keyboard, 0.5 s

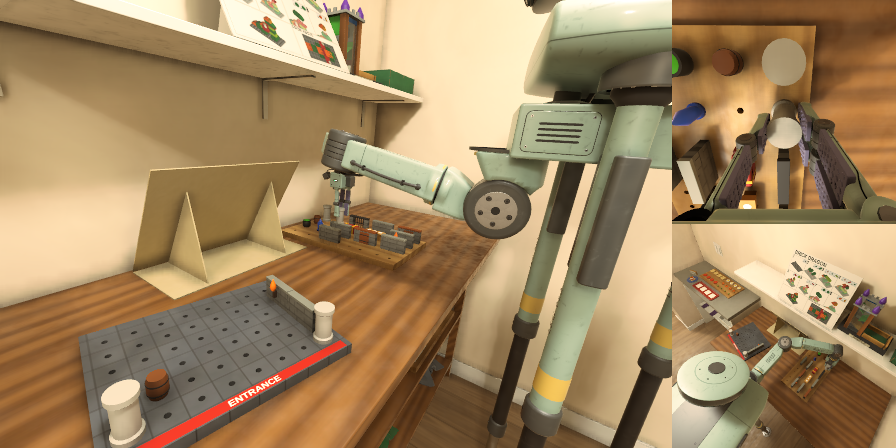R 32 288 1142, 0 100 0, 58 0 81, 31. Base. Camera 355, 2 28 96, 100 -6 0

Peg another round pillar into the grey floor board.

> d17 r50 s15 x31
